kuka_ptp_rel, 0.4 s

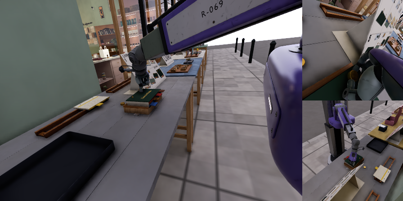R joints 18 76 104 -26 -48 46, 669 -248 860, -2 1 -100, 63 -78 -2, 5, tips 17 29 104, 18 64 105, 6 34 83, -8 30 75, -17 31 66. Torso joints 700. Base. Camera 176 306 1107, 57 -73 -39, -81 -57 -12

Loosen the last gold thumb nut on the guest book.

PTP_REL {A1 7.69, A2 0.27, A3 6.4, A4 40.17, A5 2.54, A6 -68.83}
GRIP(0.0)
SET_thumb({thumb_x 0.4, thumb_y 2.1, thumb_z -1.4})
SET_index({index_x 0.1, index_y -3.2, index_z -1.4})
SET_middle({middle_x 0.1, middle_y -1.7, middle_z -5.1})
SET_ring({ring_x -0.2, ring_y -1.5, ring_z -5.2})
SET_little({little_x 0.8, little_y -1.2, little_z -6.2})
